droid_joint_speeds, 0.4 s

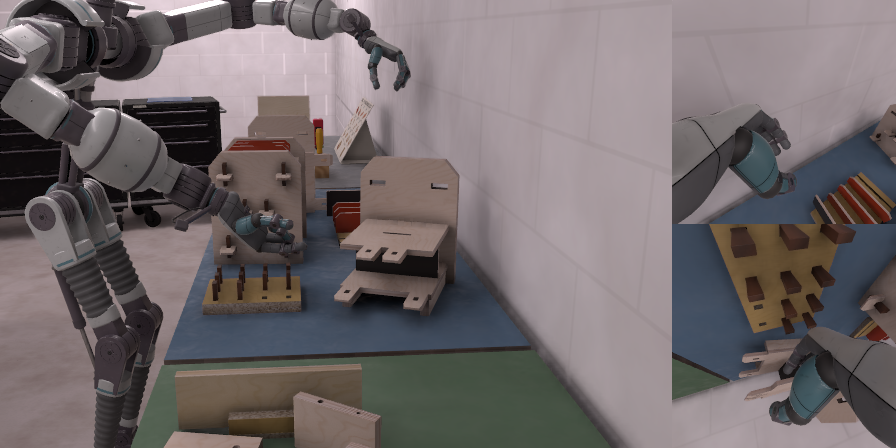R joints 92 78 -118 113 -25 -33 -22, 671 -479 157, 94 -34 4, 24 58 -78, 35, tips 21 19 153, 22 94 155, 8 54 93. L joints 129 60 -122 86 117 -38 22, 812 356 416, -1 -47 -88, -100 2 -1, 42, tips 21 -27 153, 34 -89 154, 9 -89 154. Torso joints 541. Base. Camera 960 -1846 565, -14 95 -26, 99 14 -1

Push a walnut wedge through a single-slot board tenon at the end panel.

[-0.13, 0.06, 0.13, 0.15, 0.11, -0.27, 0.52, 0.89, 0.000, 0.029, 0.000, 0.004, -0.031, 0.000, 0.000, 0.000, 0.000, 0.00, 0.00, 0.00, 0.00, 0.00, 0.00, 0.00, 0.65, 0.000, 0.000, 0.000, 0.000, 0.000, 0.000, 0.000, 0.000, 0.000, 0.000, 0.000, 0.000, 0.000]
